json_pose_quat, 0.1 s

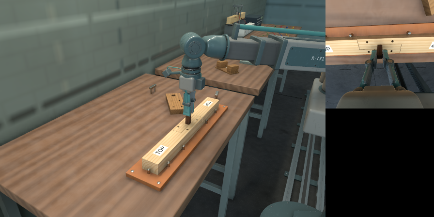R 509 362 109, 0 0 -100, 0 -100 0, 14. Camera 182 1088 522, 46 -76 -46, -86 -51 0
{"arm": {"position": [0.509, 0.362, 0.109], "rotation": [0.001, -1.000, 0.002, -0.001], "gripper": 0.014}}

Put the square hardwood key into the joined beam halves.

{"arm": {"position": [0.509, 0.362, 0.089], "rotation": [0.002, -1.000, 0.003, 0.000], "gripper": 0.000}}
